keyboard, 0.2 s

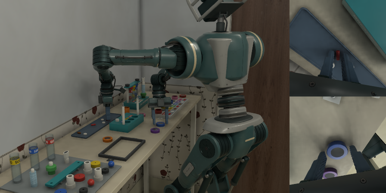R 71 538 1531, 4 96 -26, 99 0 14, 52. L -197 533 1607, 0 100 0, 17 0 -99, 18. Base. Camera 557, 0 26 97, 100 1 0

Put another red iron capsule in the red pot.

R> f2 x19 L> f4
